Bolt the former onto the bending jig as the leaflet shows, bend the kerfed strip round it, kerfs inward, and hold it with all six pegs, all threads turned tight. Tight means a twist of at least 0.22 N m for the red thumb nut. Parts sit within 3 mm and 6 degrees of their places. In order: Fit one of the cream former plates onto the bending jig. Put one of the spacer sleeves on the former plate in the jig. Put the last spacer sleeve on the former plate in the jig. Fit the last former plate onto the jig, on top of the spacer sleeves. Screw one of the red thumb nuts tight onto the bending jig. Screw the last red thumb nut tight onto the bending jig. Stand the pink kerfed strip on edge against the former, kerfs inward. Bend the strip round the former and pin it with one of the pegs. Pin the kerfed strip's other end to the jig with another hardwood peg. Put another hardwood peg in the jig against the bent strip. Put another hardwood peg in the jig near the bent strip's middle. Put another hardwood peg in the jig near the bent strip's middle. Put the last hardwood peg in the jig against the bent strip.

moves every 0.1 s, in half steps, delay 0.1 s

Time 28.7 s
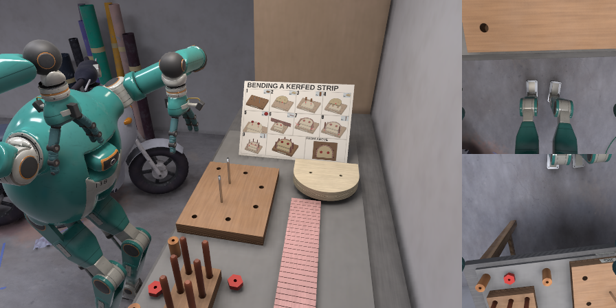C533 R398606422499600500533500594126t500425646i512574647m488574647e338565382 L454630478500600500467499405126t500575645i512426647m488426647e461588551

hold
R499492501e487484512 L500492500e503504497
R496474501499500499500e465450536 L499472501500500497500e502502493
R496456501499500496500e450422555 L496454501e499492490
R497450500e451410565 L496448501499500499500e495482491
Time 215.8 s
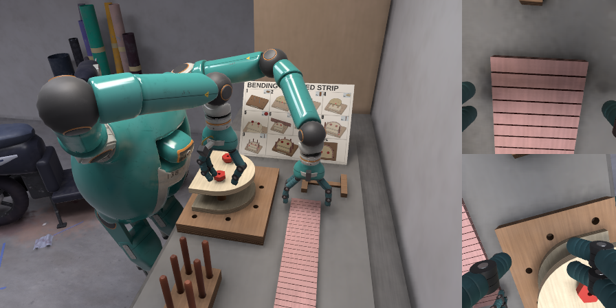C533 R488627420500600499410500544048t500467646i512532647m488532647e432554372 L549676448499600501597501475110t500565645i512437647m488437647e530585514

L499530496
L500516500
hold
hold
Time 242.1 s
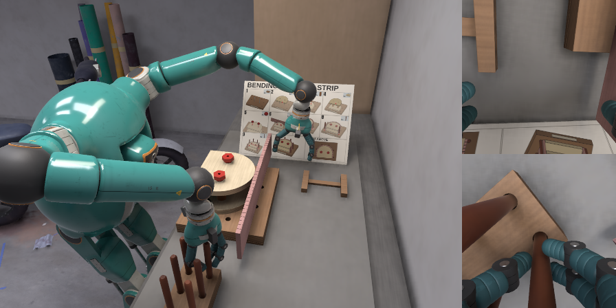C533 R478663383501600500575500566008t500486646i512510647m488512647e417571351 L546664503487599504404487524110t500564646i512437647m488437647e493583538

Rt500510495i500491496m500492496
Rt500511495m500491496
R500498500t500508496i500494498
R500486500t500506498i500496500m500493498
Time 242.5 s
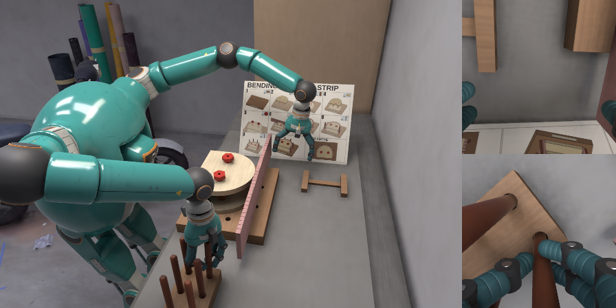C533 R478663383501600500575500566004t500488645i512508645m488511646e417571351 L546664503487599504404487524110t500564646i512437647m488437647e493583538

R500472500
R501458499m500493497
R506452500500498500500i500497498
R528466501500492503500t500505498i500498499m500494498
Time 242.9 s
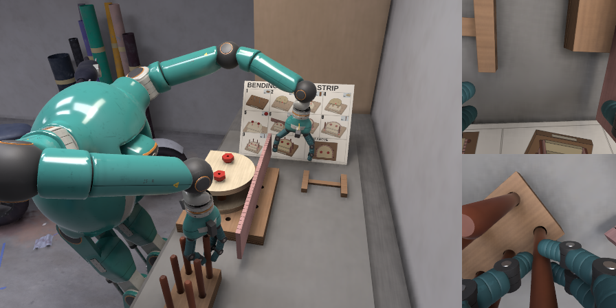C533 R478656382501600500575499566005t500487645i512507646m488511647e415570350 L546664503487599504404487524110t500564646i512437647m488437647e493583538

R552486503500484503500m500495498
R571500505501478504500e561504530
R578504506501476504500i500498499e570510536
R577504518501474504500e571514540
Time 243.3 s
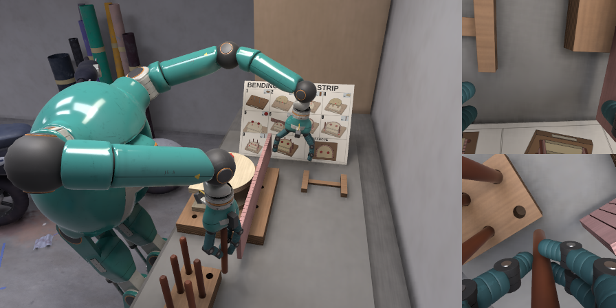C533 R490653383498600500566501575005t500487645i512508646m488511647e423570355 L546664503487599504404487524110t500564646i512437647m488437647e493583538

R573506530503474503500e569514547
R557506543501478501500e558512544
R541506546500482503500
R527502540501488501500
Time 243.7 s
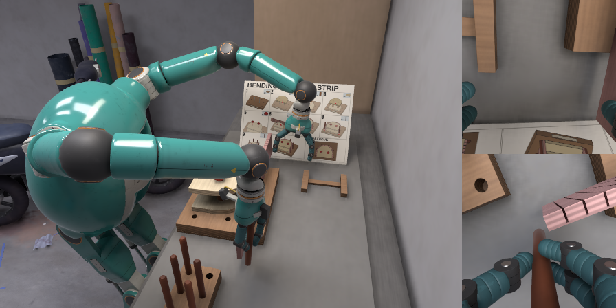C533 R504655391495600501551502586005t500487645i512508646m488511647e438573364 L546664503487599504404487524110t500564646i512437647m488437647e493583538

R515504530500492500500
R508502517
hold
hold
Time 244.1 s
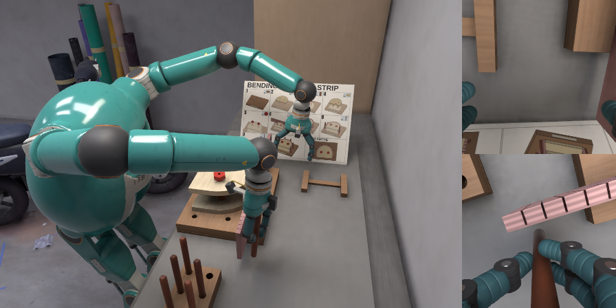C533 R507655397494600501547502588005t500487645i512508646m488511647e443574369 L546664503487599504404487524110t500564646i512437647m488437647e493583538

hold
R494500500 L496500501
R490500501503500500500 L493500501
R486500502 L491500503
R482502504503500500500 L489500503
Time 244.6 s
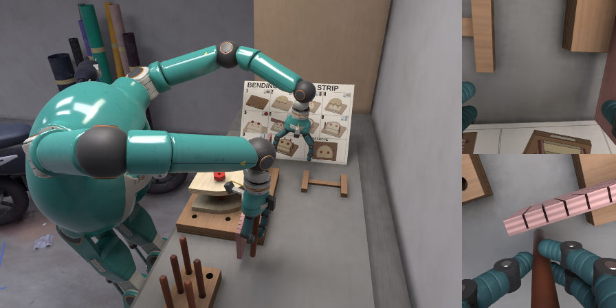C533 R506655397494600501547501588005t500487645i512508646m488511647e442574368 L546664503487599504404487524110t500564646i512437647m488437647e493583539

R483500505503500500500 L489500503
R486500505503502500500 L489500503499500501500
R484502504503506500500 L487500504
R482500504501510501500 L486500505497498500500
